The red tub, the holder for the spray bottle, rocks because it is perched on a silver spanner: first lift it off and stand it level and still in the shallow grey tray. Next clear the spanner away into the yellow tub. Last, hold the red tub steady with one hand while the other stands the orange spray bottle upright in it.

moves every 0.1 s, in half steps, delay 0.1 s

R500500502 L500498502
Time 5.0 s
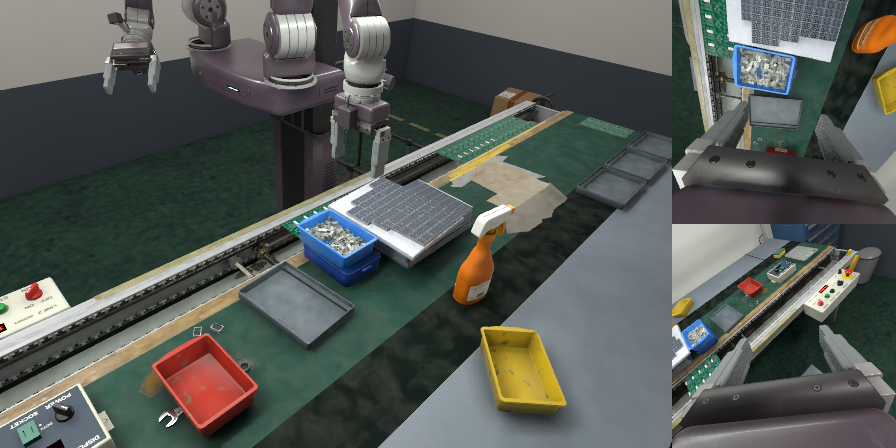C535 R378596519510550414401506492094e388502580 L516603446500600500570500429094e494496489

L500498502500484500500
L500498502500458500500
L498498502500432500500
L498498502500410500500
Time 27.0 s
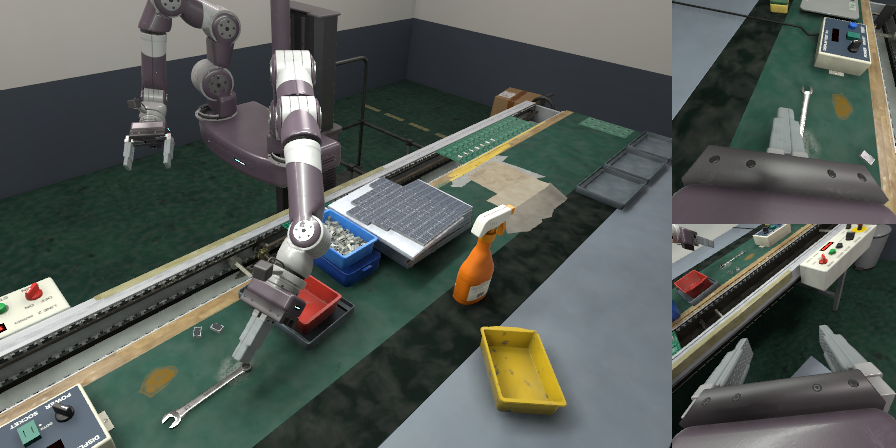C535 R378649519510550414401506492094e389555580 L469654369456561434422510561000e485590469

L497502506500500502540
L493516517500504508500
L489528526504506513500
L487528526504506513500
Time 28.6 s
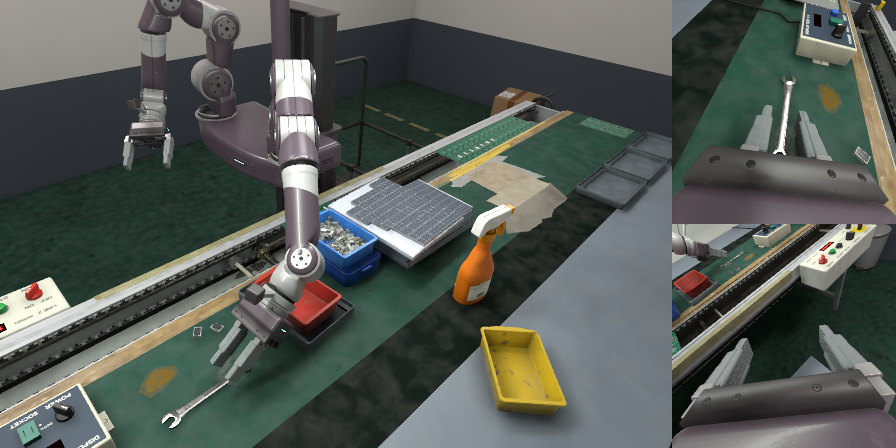C535 R378649519510550414401506492094e389555580 L460667371443558441428500569034e485599465

L478520488
L482518486498500500500
L488514488
L493508495
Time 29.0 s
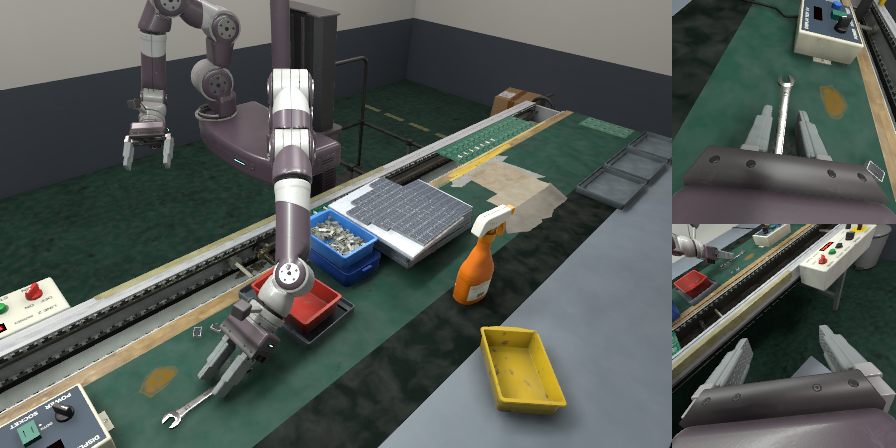C535 R378649519510550414401506492094e389555580 L455672367443558442429500570034e482605462

hold
hold
hold
L498500502500500500466
hold
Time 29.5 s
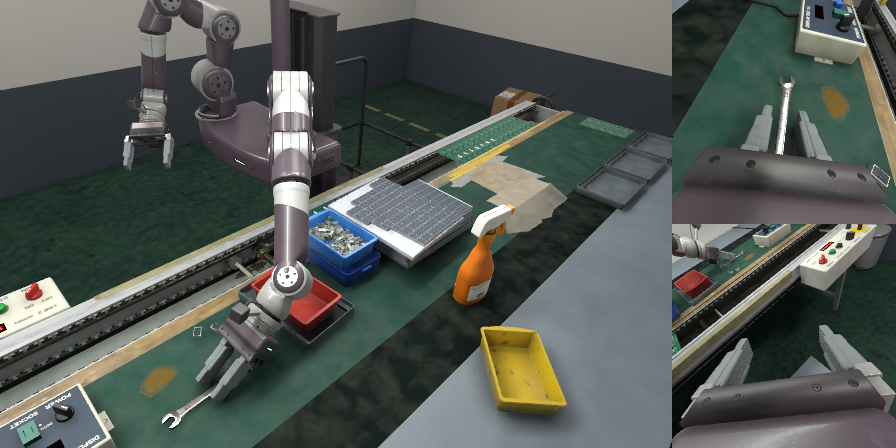C535 R378649519510550414401506492094e389555580 L455673367443558441428500570034e482606461

hold
hold
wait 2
L500486500498498498500
L502462500499496496500
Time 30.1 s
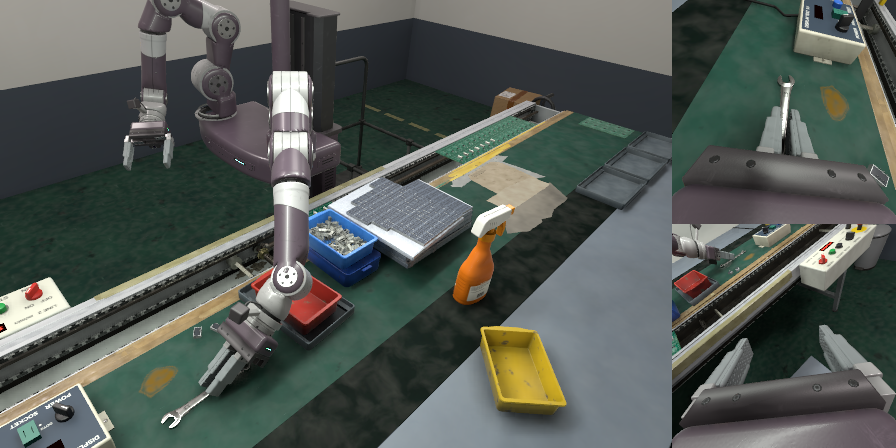C535 R378649519510550414401506492094e389555580 L454673367443557442429500570012e482606461

L508440501499492494500
L520430504498490491500
L544436506498490491500
L573446510498490491500
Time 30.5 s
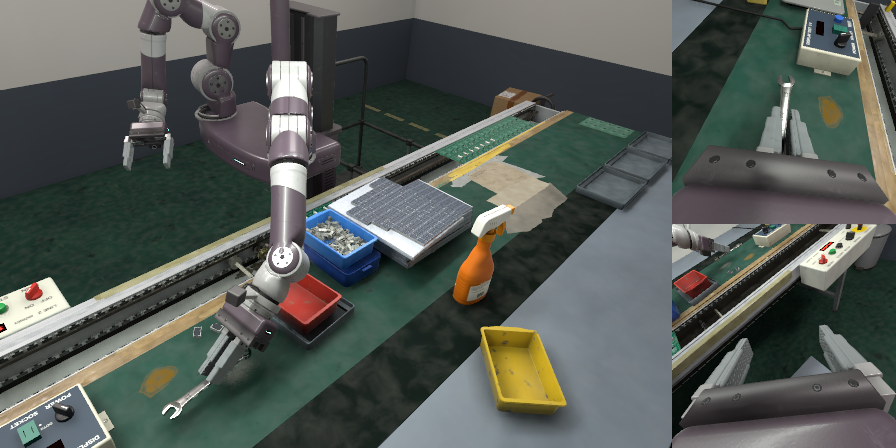C535 R378649519510550414401506492094e389555580 L456662367449559438425504566012e481596464

L595458512498488489500
L604464511498486487500
L605470514498486487500e532478522
L607476514496486487500
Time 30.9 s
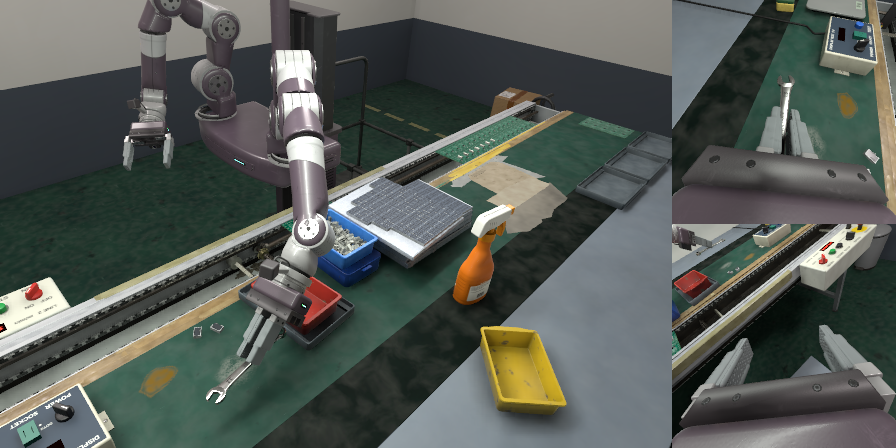C535 R378649519510550414401506492094e389555580 L475653369459562433420511559012e487587469

L609482514497484485500
L611484515499480484500
L613490515502476480500
L615492516502474480500
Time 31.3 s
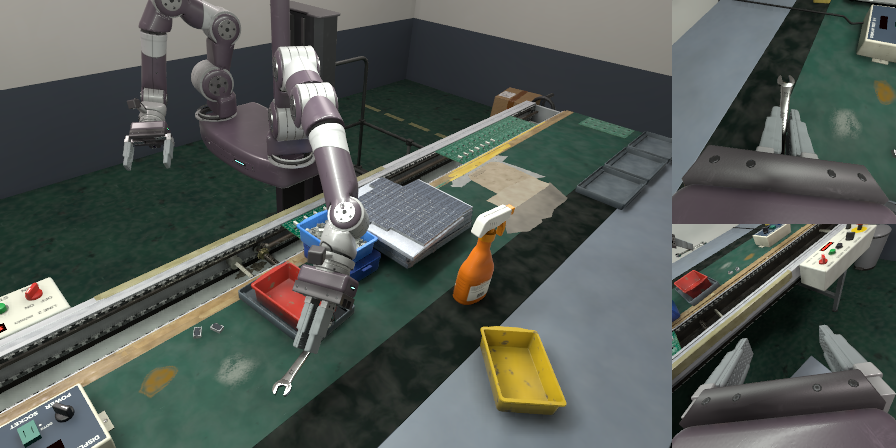C535 R378649519510550414401506492094e389555581 L499649372474564428415521548012e494584474

L615496516502474480500
L615496516502474478500
L613498515502474478500
L613500517502474480500
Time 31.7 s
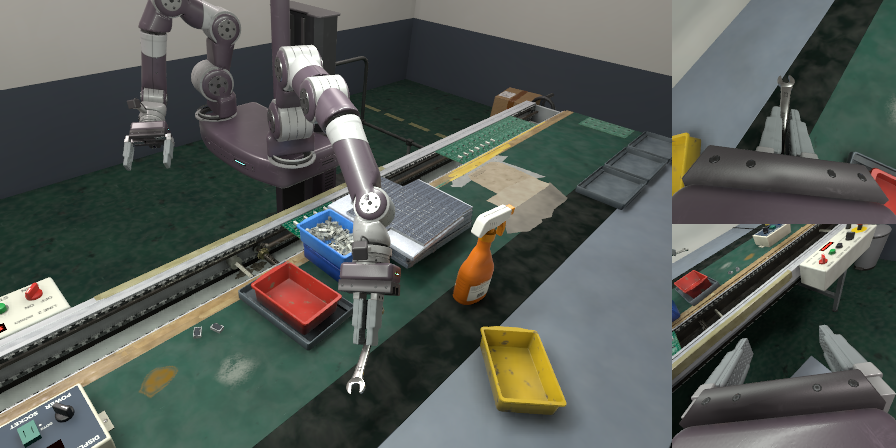C535 R378649519510550414401506492094e389555581 L524648375498567426411533532012e499581475

L615500518502474480500
L615500518500474480500
L614500520502474480500
L614502520504474480500
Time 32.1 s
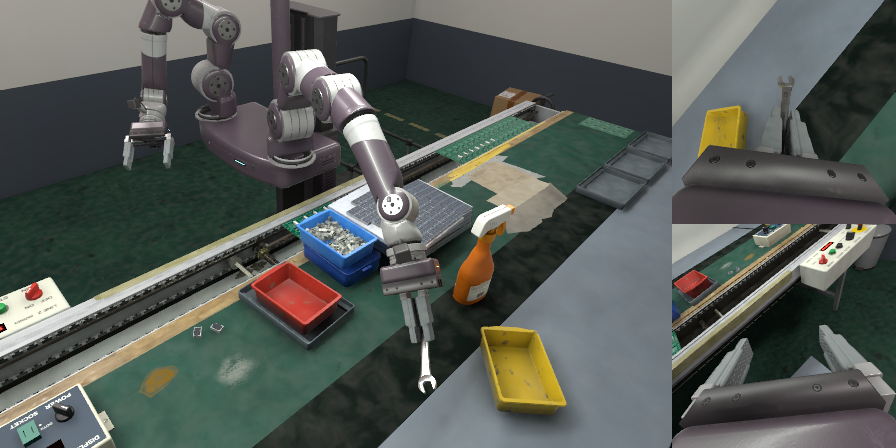C535 R378649519510550414401506492094e389555581 L548649378522567429413546516012e505580474

Re502500500 L597502516503478482500e537486474
L563502512502486488500
L541500510501490494500
L535502511501492494500e514510492
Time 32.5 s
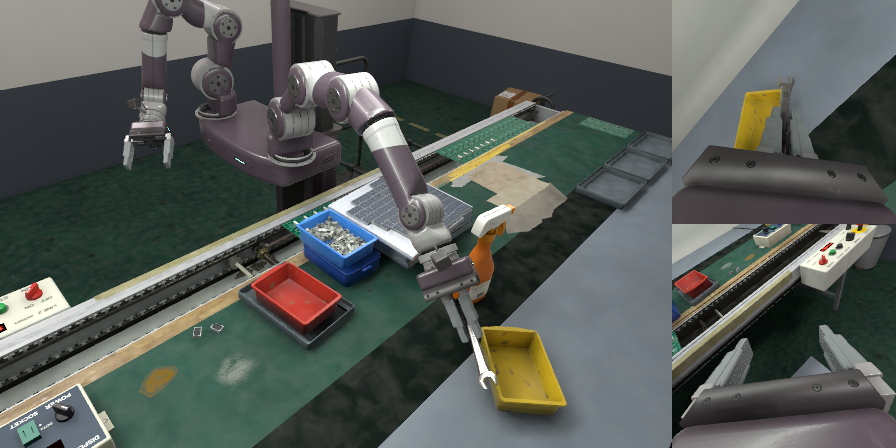C535 R378649519510550414401506492094e389555581 L568649381540565435417555505012e512577469

L535500509503492493500
Re495496495 L537500509503490493500e508514500
L545498509501486492500
L567502511502482488500
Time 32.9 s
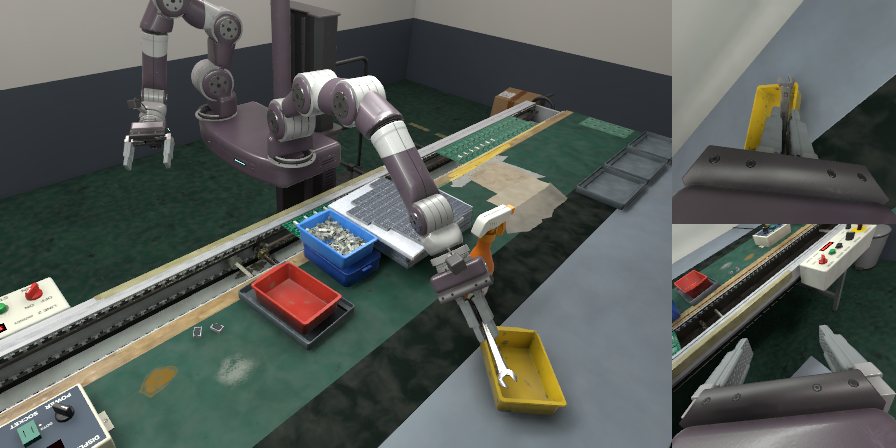C535 R378649519510550414401506492094e390555581 L576650383545565438419558501012e515579468

L571504513504484489500
L553500512503488493500
L533498508501492494500
L515496505
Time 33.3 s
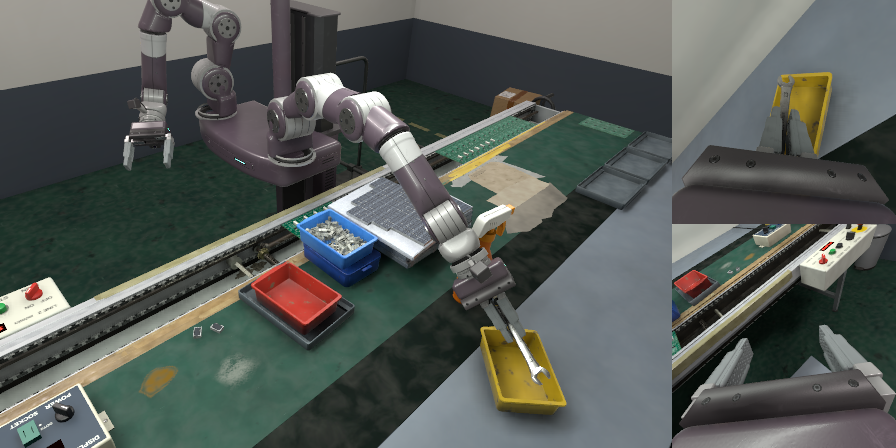C535 R378649519510550414401506492094e389555580 L589651385556563446423563494012e519587467

hold
L500498502
L500498502
hold
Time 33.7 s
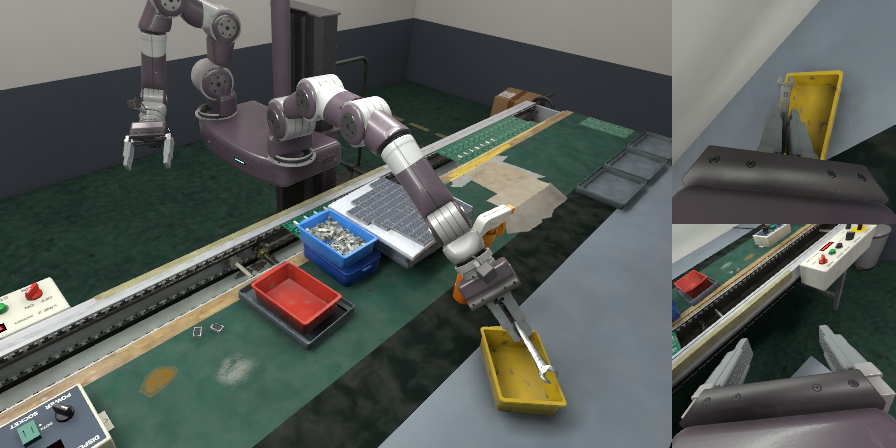C535 R378649519510550414401506492094e389555580 L591651385558562447424565493012e519589467

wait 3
L498498502
hold
hold
L498520498
L501542494
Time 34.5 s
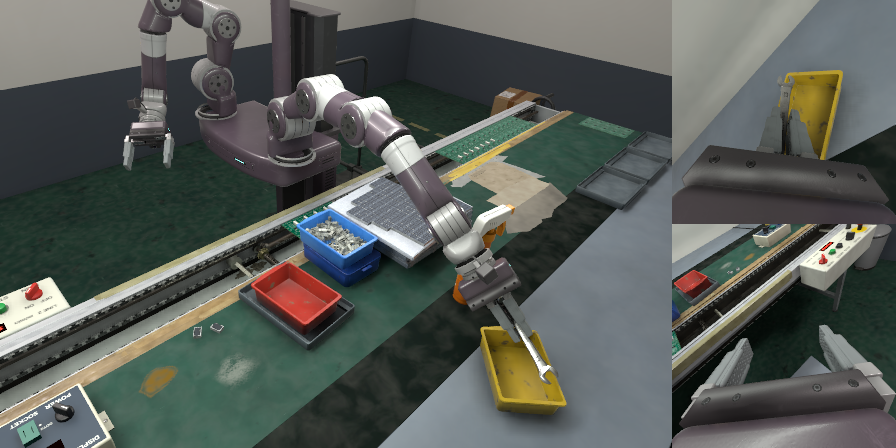C535 R378649519510550414401506492094e389555580 L591651385558562447424565493012e519589467

L501550492
L501544494
L500536498498500498500
Re498500500 L500526500e498548502
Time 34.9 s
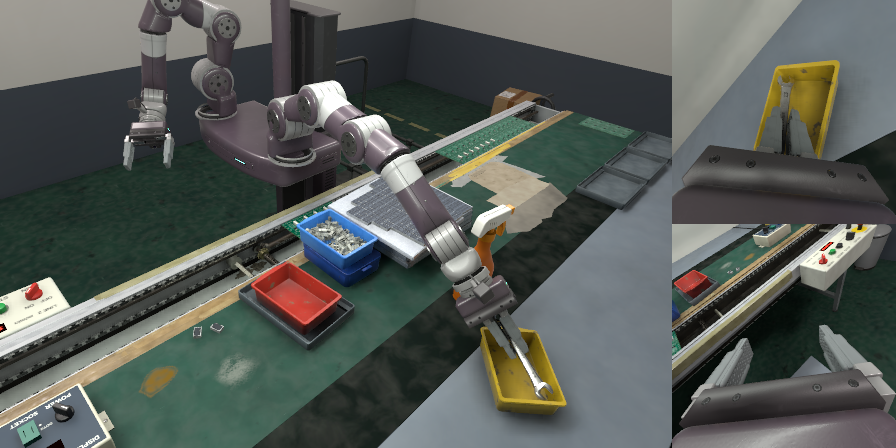C535 R378649519510550414401506492094e389555580 L592662383557562447424565493012e520599466

L498514500e500528500
Le500508498
hold
L500498502
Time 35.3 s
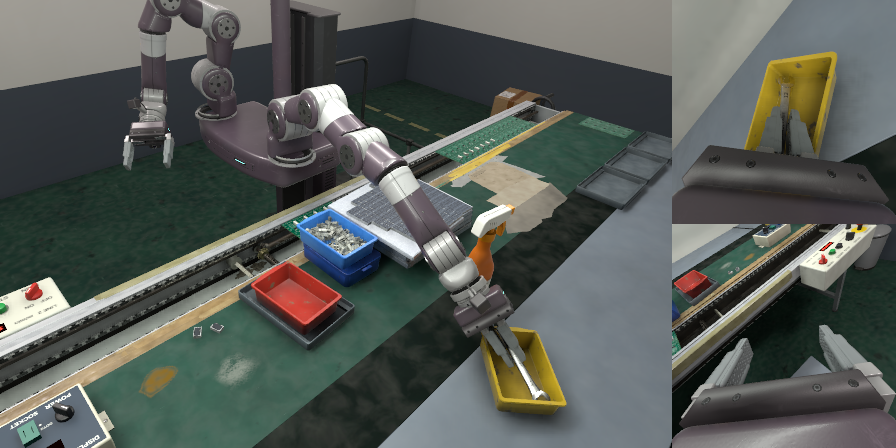C535 R378649519510550414401506492094e389555580 L592666383558561446425565493012e520605466

L500498502500500500514
hold
hold
hold
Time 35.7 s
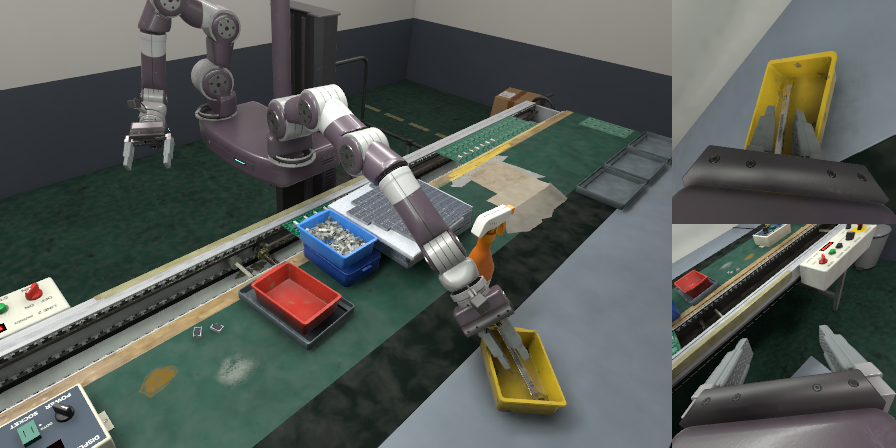C535 R378649519510550414401506492094e389555580 L592666383558562447424565493026e520605466

L498492502
L493468503e493484503
L487440504e488468510
Re500500500 L481412505493500503500e482456519
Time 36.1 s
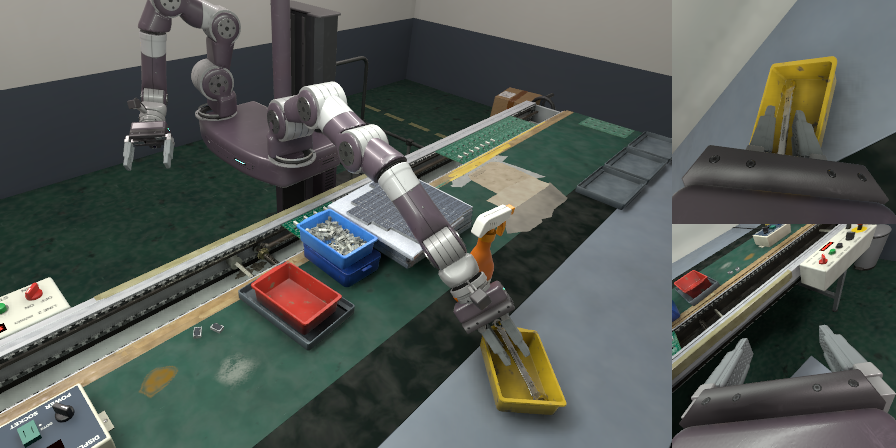C535 R378649519510550414401506492094e389555580 L591662383558561446425565493026e519603466

L476396508489500504507e479444525
L478388510480500506500e482430533
L477386512470498511508
L477386512465498514500
